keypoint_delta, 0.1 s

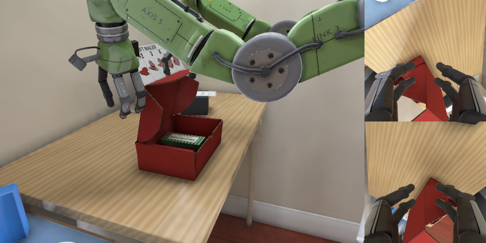R -18 167 857, -21 96 -17, 97 23 9, 42, tips 18 -29 147, 18 29 147, -18 29 146, -18 -29 147. L -136 168 573, -3 96 27, -62 -23 76, 42, tips 18 29 147, 18 -29 146, -18 -29 147, -18 28 146. Base. Camera 357, -1 35 94, 100 3 0

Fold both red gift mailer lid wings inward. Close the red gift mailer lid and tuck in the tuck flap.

R504505491495498499503500500t500500499i500500499m500500500r500500500 L508504505t500500500i500500500m500500500r500500500 B500500500
